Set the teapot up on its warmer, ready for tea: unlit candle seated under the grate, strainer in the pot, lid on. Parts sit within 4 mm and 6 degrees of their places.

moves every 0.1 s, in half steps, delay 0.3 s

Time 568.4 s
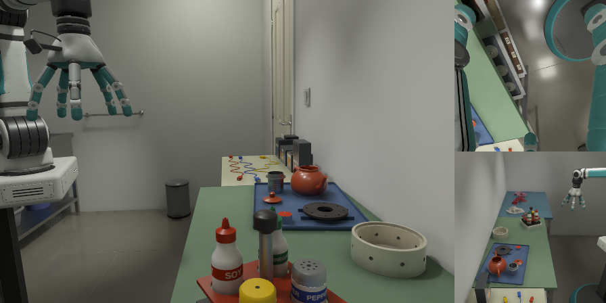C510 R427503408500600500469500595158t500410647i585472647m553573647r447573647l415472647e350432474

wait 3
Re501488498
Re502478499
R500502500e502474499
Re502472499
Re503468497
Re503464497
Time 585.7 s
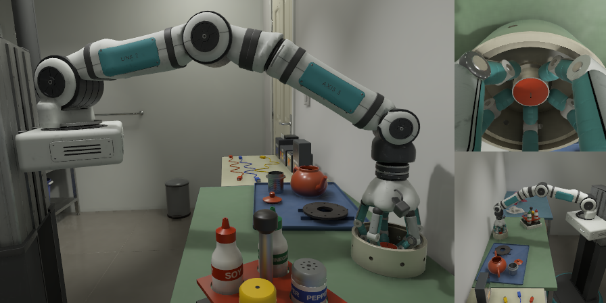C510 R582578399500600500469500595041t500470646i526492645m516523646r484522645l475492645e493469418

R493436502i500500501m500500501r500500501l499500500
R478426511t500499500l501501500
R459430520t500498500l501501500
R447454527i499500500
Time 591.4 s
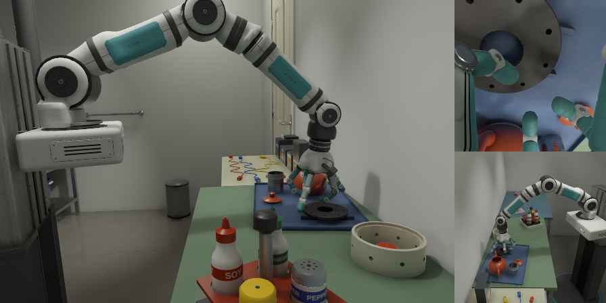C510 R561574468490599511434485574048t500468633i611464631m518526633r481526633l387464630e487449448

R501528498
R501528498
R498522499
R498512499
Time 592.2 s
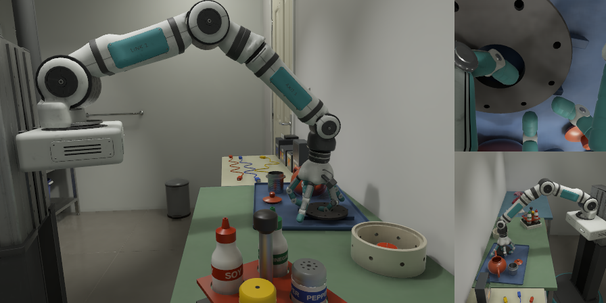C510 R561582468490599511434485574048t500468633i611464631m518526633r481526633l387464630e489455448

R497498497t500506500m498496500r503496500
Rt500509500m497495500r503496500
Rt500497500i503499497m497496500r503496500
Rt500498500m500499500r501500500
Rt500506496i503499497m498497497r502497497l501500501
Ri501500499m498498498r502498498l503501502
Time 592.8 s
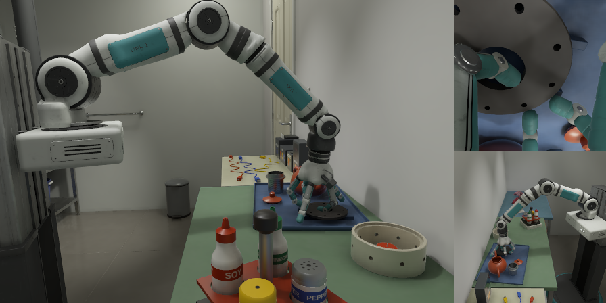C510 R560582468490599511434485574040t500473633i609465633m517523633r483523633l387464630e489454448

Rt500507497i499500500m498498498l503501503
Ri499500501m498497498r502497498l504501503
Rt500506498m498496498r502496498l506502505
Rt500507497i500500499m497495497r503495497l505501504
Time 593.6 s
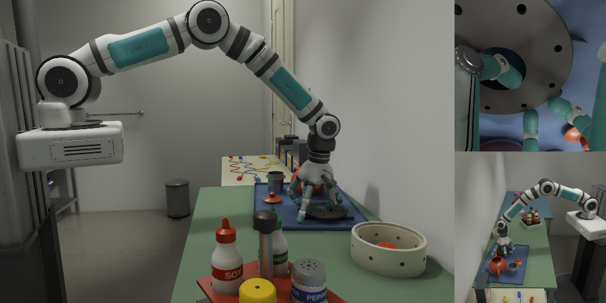C510 R560582468490599511434485574038t500474633i606465635m516523632r484523632l394466635e489454448

R500478500t500509495i494502504r505493496l505502503
R504464486i494502504r505493495l505502503
R507456460t500510494i495502503m495492495r505492495l504501503
R512452433i494502503l504501503
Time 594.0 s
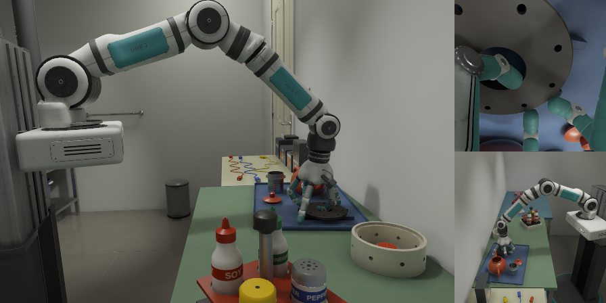C510 R560581468489599511434485574038t500474633i601467638m516523633r485523632l400468639e489454448

R517454413t500511493i495502503m494492494r506492494l504501502
R520460404
R519466399500500500500i496501502l503501501
R521470400
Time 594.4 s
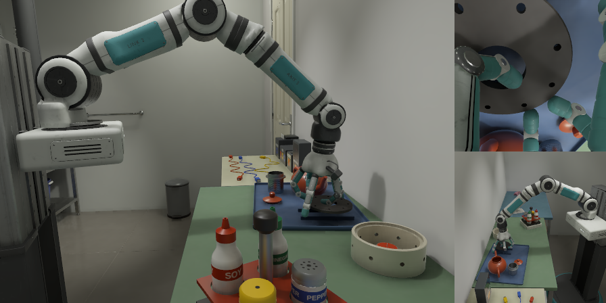C510 R562573460490599511434485574038t500474633i595469642m516522632r485522632l405469643e487449444

R521474398
R519480397
R519488397m495491495l501501501
R517498405
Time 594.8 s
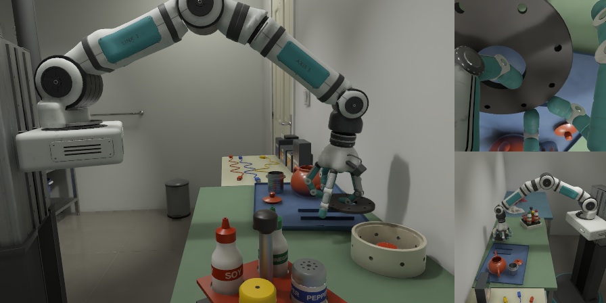C510 R567566438489599512434484574038t500474633i590471644m515523632r485523632l409470644e488448433

R515512419
R511520443
R504524468
R501518488r503491496l501500500
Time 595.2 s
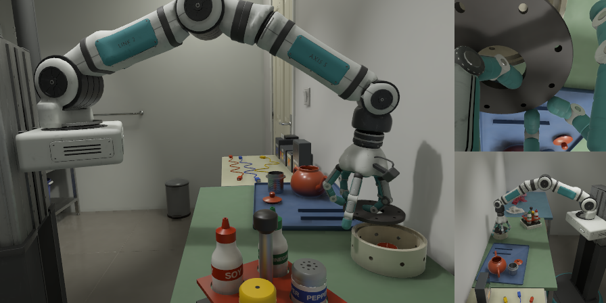C510 R572564416489599512434484574037t500474633i589471645m515523632r486523632l410471645e489454422

hold
hold
hold
hold
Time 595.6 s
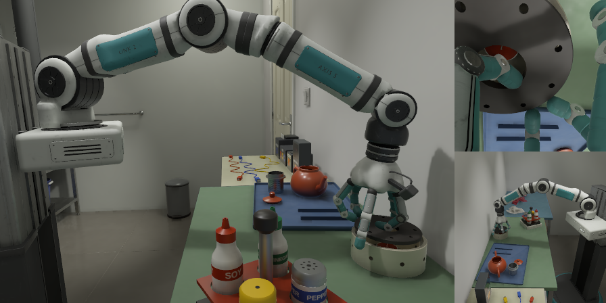C510 R574569407489599512434484573037t500474633i589471645m515523633r487523632l411471645e491461418

hold
hold
R497496503
Rm497490495r503491495
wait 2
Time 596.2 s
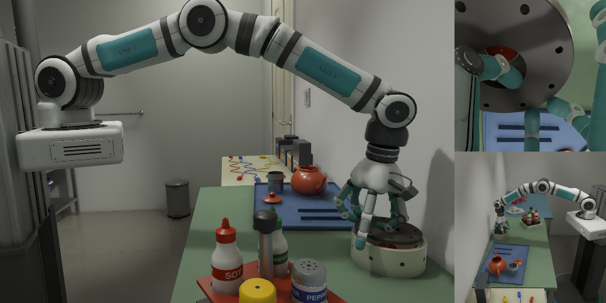C510 R574569407489599512434484574037t500474633i589471645m514523633r486523632l411471645e491461418

R500504500501500498500
R502512501
R500514500501500496500
R498510499
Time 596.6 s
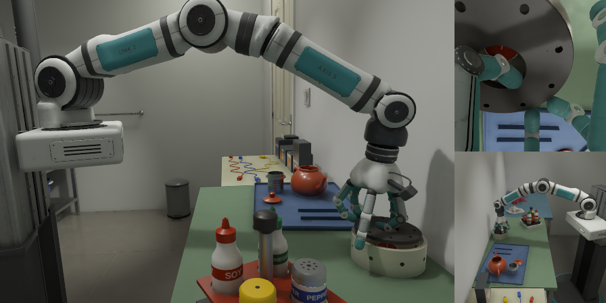C510 R574569408489599512434484574037t500474633i589471645m514523633r486523632l411471645e491461418

hold
hold
hold
R498498501t500509494m498493496r502493496
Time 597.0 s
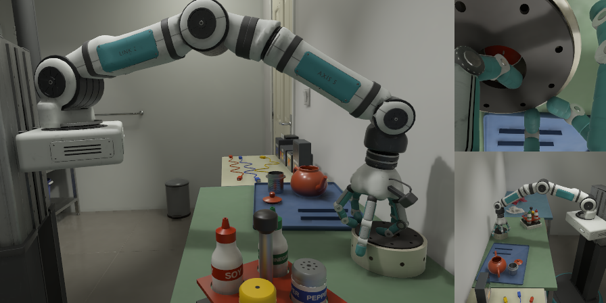C510 R574572408491599513434484573037t500474633i589471645m514523633r486523632l411471645e491463418

Rt500503498m499497499r501497499
Rt500499500m500501500r500501500
hold
Rt500499500m501501500r499501500
Rm501501500r499501500
Rt500497499m503503500r498503500
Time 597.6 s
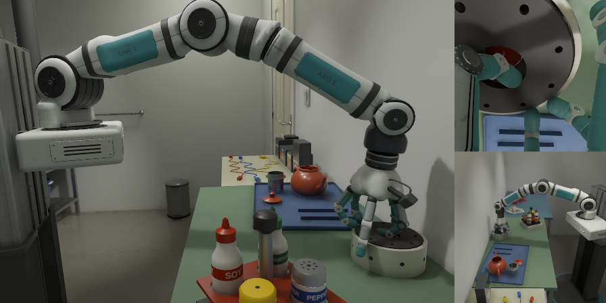C510 R574572408491599513434485573038t500472634i589471645m514523633r486523633l411471645e491463418

Rt500496500m503504501r498503500
Rt500497500
Rm501502500
R498496499m501501500r499501500
R498486499m501501500
R498470499i510497495m501500500r499500500l490497495
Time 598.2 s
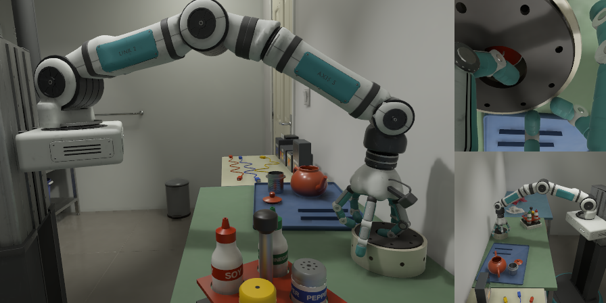C510 R574572408491599513434485573046t500468633i589471645m517526633r484526633l411471645e491463418

R494450500t500500499i513496492m501499500r499499500l487496493
R490436499i513496492r498499500l487496492
R483432495i513496491l488496491
R475440493m500499500l489496492
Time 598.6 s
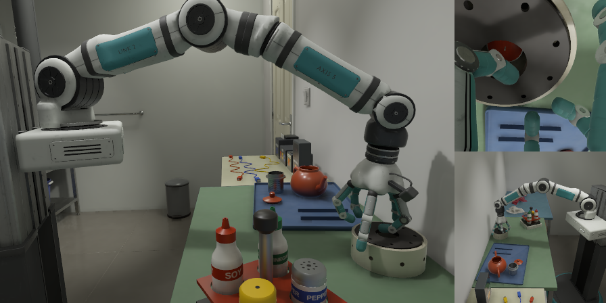C510 R574568408491599513434485573048t500468633i594469643m518527633r483527633l407470643e491461418

R479470494i508497493l492497494
R486504496l494498495
R492512498i503499497
Rl497499497
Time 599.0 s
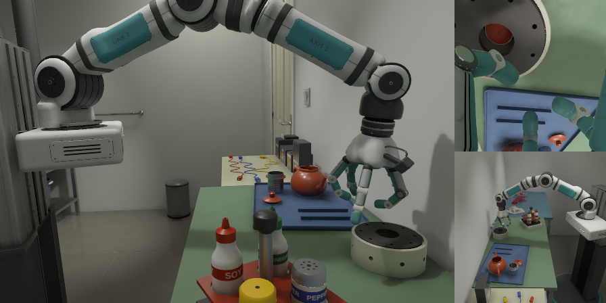C510 R571555406492599512434485573048t500468633i609465633m519526633r481526633l391465633e486450418

hold
R498498501
hold
R498498501t500493506i497501503m504505506r496505506l502500501
Rt500478513i488504509m515520514r485520514l510503508
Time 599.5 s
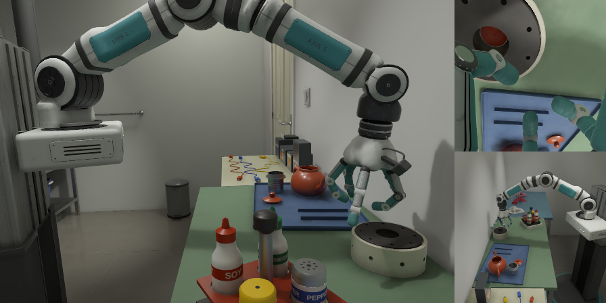C510 R570557406491599513434485573047t500468632i612464629m519526633r481526633l389464631e486449418

Rt500456515i479507514m524533515r476534515l519506513
Rt500455508i477507514m528539507r472539507l520507511
Rt500466501i484505509m519526501r481526501l514505506
Rt500482498m512516498r488516498
Rm505507498r495507498
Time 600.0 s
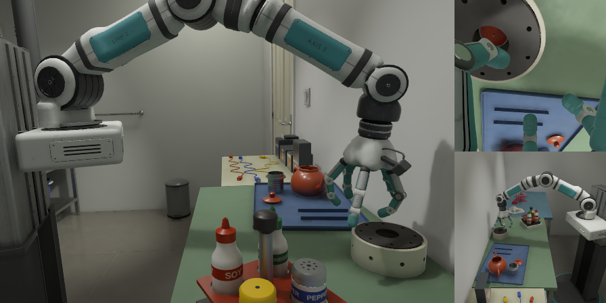C510 R570557406491599513434485573092t500446646i602467637m532544647r468544647l401468640e486449418

Rt500497499
R497498503t500505499i497501500m499499499r500499499l502500500
R498496514t500510500i494502500m497496500r503496500l505502500
R499494529t500512500i492503500m495494500r505493500l508503500
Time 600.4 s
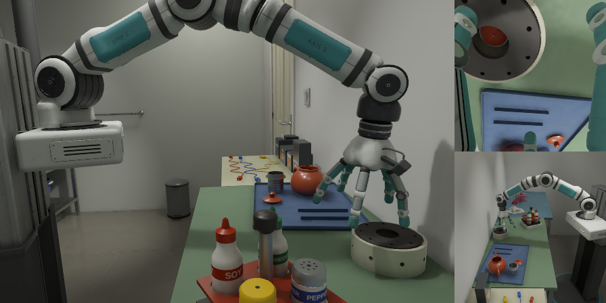C510 R570557406491599513434485573158t500411647i587472646m552572647r448572647l415473647e486449418

R499492551t500510500i491503500m494492500r506492500l509503500
R498490570499502498500t500507500i490503500m494492500r506492500l510503500
R499488589497504497500t500505500i490503500m494492500r506492500l510503500
R498488601496504499500t500503500i490503500m494492500r506491500l511503500
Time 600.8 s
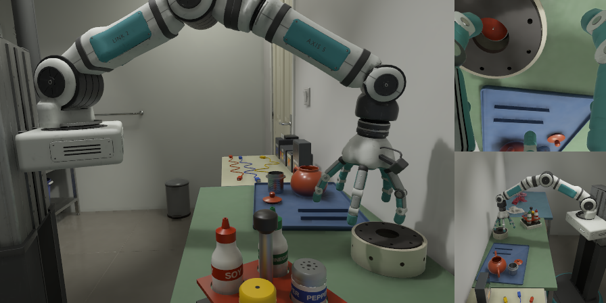C510 R570557409491599513434485573150t500420647i580474647m550568647r450568647l420474647e486448419

R499488605497504497500t500504500i490504500m494491500r507491500l511503500
R497490603497504497500t500505500i490504500m494491500r507491500l510503500
R497488603497504497500t500507500i495502500m498497500r503496500l504502500
R499488603497506497500t500508500i496501500m497497500r502497500l503501500
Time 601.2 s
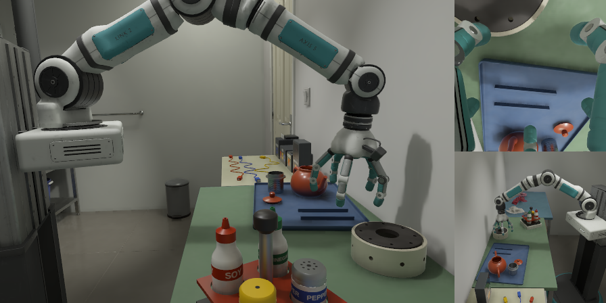C510 R570555428493599511435487575128t500428647i568478647m542558647r458558647l432478647e485444429

R499490603497506497500t500498500i497501500r501498500l503501500
R499490603497506497500t500502500i488504499m493490499r507490499l512504499
R499490603497504497500t500499500i499500500m499499500r501499500l501500500
R499490603497504497500t500505500m501500500
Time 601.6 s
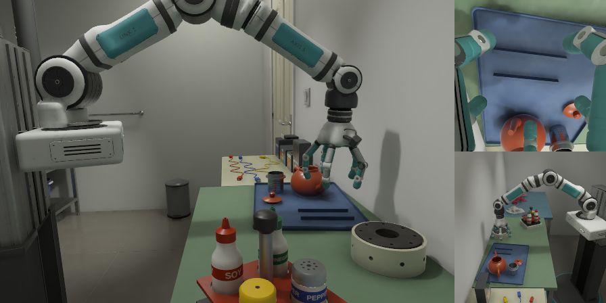C510 R570553451495600508438491578111t500435647i560481647m537551647r463551647l441481647e483441440

R499494603496506499500
R499494603496506499500
R498496601497504497500
R498498599499504498500m500501500
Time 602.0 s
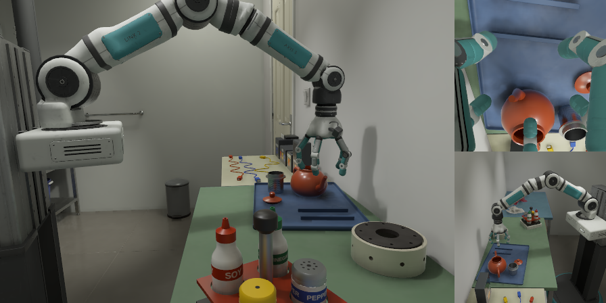C510 R570551475498600504441495581105t500436647i555482647m534548647r466547647l445482647e482442452

R498500591499504498500
R499504574499504498500
R499508551
R500510529500500500500
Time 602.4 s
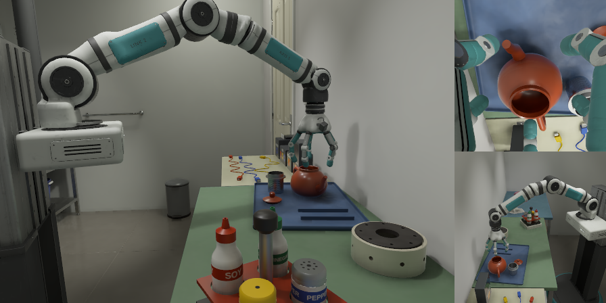C510 R570550498499600501444498583105t500439647i557481647m536548647r465549647l443481647e482448463

R499506510500500500500
hold
hold
hold
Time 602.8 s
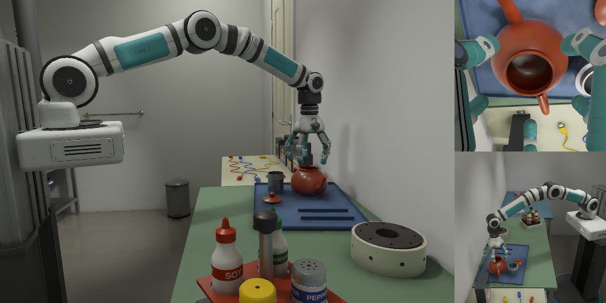C510 R570552511500600500446500584105t500439647i557481647m535549647r465549647l443481647e483455470

R499498498
hold
R499498496
hold
hold
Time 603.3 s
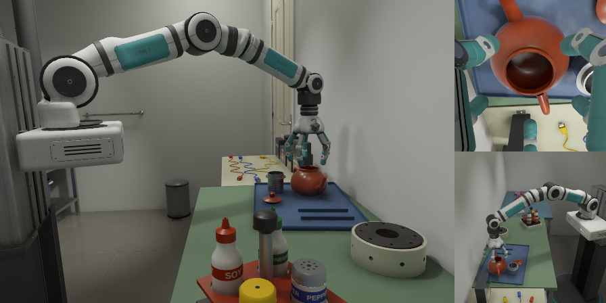C510 R570553511500600500446500584105t500439647i557481647m535549647r465549647l443481647e483455470

hold
R497510495t500503500i497501500m498497500r502497500l503501500
R497524495t500506500i493502500m496494500r504494500l507502500
R499530496t500509500i490503500m494492500r506492500l510503500
R499528498t500511500i489504500m494491500r506491500l511504500
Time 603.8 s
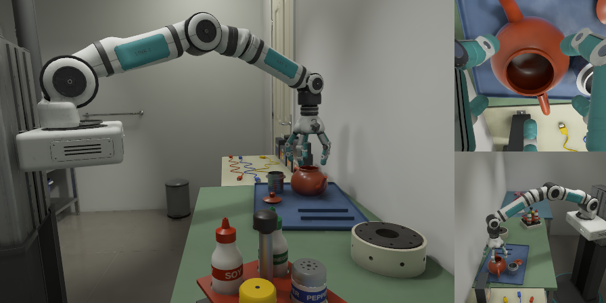C510 R570553511500600500446500584105t500439647i557481647m535549647r465549647l443481647e483455470

R499520498t500511500i489504500m493491500r507491500l511504500
R499510498t500511500i489504500m493490500r507490500l511504500
Rt500506500i495501500m497496500r503496500l505502500
R497500497t500506500i495501500m497496500r503496500l505502500
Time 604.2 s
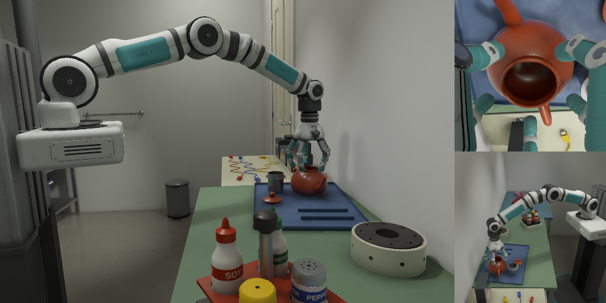C510 R570559510500600500446500584087t500448647i549484647m530542647r470541647l452484647e484458470

Rt500504499i496501499m497496499r503496499l504501499
Rt500510497i487504496m492488496r508488496l514504496
Rt500516493i478507491m487481491r514481491l523507491
Rt500516494m487482491
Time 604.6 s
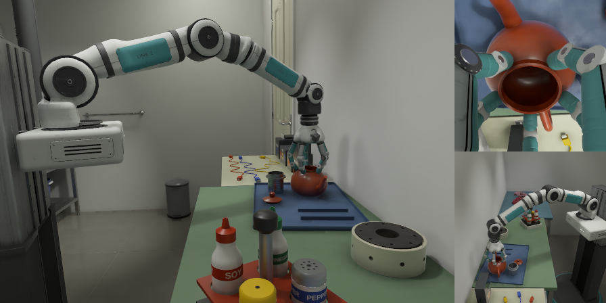C510 R570561510500600500446500584066t500459647i539487647m524533647r476533647l460487647e484459471

Rt500514495i481506493m488484493r512483492l521507492
hold
R499496498t500517494i477508491m485481491r514479490l525508490
R500486494t500520492i473509488m483477488r517476488l528509487
R500474484i472509488r517476487l529510487
R503466459t500520492r517475487
R505466435
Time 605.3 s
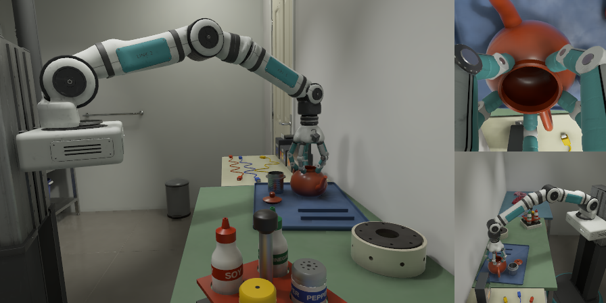C510 R570561510500600500446500584063t500460646i537488646m523532646r477532646l462488646e484459471

R506466415
R508466403
R509470399
R509474397
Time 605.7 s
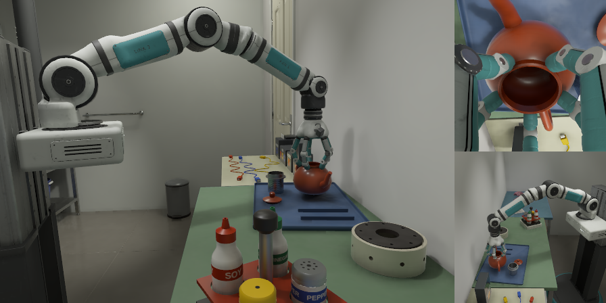C510 R571555500500600500446500584063t500461646i537488646m523531646r477532646l462488646e483453466

R509476397m482477487
R507476396
R507478398
R509478399
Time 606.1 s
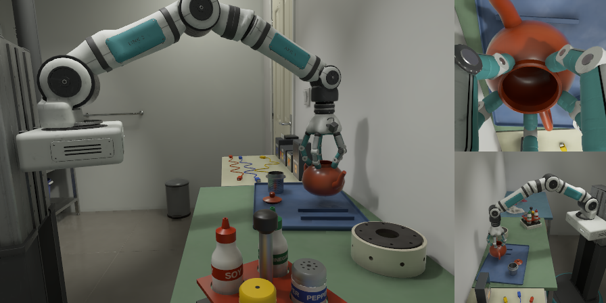C510 R573549478500600500446500584063t500461646i537488646m523531646r477532646l462488646e483445456

R509480397
R509480397
R507482396
R507484396
